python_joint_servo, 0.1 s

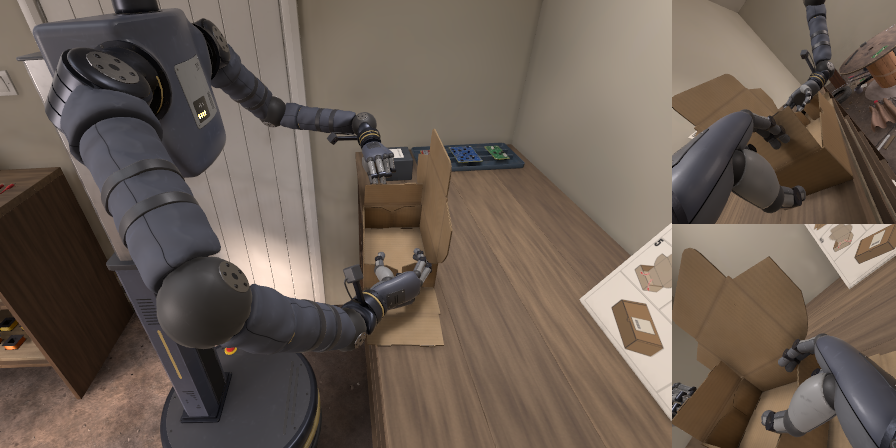R joints 49 48 -106 83 65 44 82, 503 -115 939, 8 99 -7, 100 -8 4, 59, tips 16 10 125, 24 84 126, 10 83 125, -10 41 65, -21 39 59. L joints 21 44 -33 93 112 -57 -80, 479 142 966, 14 -50 -86, -10 85 -51, 57, tips 15 -11 125, 23 -84 126, 6 -83 125, -10 -40 66, -21 -39 60. Torso joints 820. Base. Camera 398 -736 1439, -3 83 -55, 100 0 -5
right.servo_j([0.861, 0.833, -1.847, 1.446, 1.139, 0.774, 1.433])
right.gripper.move(0.059)
right.move_thumb(0.016, 0.010, 0.125)
right.move_index(0.024, 0.084, 0.126)
right.move_middle(0.010, 0.083, 0.125)
right.move_ring(-0.010, 0.041, 0.065)
right.move_little(-0.021, 0.039, 0.059)
left.servo_j([0.363, 0.776, -0.573, 1.627, 1.954, -0.991, -1.399])
left.gripper.move(0.057)
left.move_thumb(0.015, -0.011, 0.125)
left.move_index(0.023, -0.084, 0.126)
left.move_middle(0.006, -0.083, 0.125)
left.move_ring(-0.010, -0.040, 0.066)
left.move_little(-0.021, -0.039, 0.060)
torso.move(0.820)
base.move(0.000, 0.000, 0.000)

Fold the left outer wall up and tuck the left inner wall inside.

right.servo_j([0.888, 0.829, -1.875, 1.428, 1.117, 0.755, 1.512])
right.gripper.move(0.060)
right.move_thumb(0.015, 0.009, 0.125)
right.move_index(0.023, 0.084, 0.126)
right.move_middle(0.006, 0.084, 0.125)
right.move_ring(-0.010, 0.041, 0.064)
left.servo_j([0.369, 0.771, -0.577, 1.620, 1.950, -0.992, -1.396])
left.gripper.move(0.059)
left.move_index(0.023, -0.086, 0.125)
left.move_middle(0.006, -0.083, 0.126)
left.move_ring(-0.010, -0.040, 0.065)
